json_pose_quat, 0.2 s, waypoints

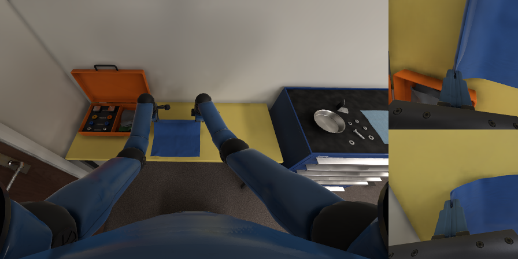R 676 -21 97, 22 10 -97, -98 0 -22, 3. L 676 228 97, 22 0 -98, -98 0 -22, 2. Base. Head 0 57. Camera 100 0 887, 54 0 -84, 0 -100 0
{"right": {"position": [0.676, -0.021, 0.097], "rotation": [0.114, -0.707, 0.697, -0.043], "gripper": 0.003}, "left": {"position": [0.676, 0.228, 0.097], "rotation": [0.078, -0.702, 0.703, -0.079], "gripper": 0.002}, "base": [0.000, 0.000, 0.000], "head": [0.000, 1.001]}

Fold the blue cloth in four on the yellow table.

{"right": {"position": [0.667, -0.019, 0.097], "rotation": [0.104, -0.706, 0.699, -0.043], "gripper": 0.006}, "left": {"position": [0.667, 0.229, 0.098], "rotation": [0.073, -0.703, 0.704, -0.075], "gripper": 0.000}}
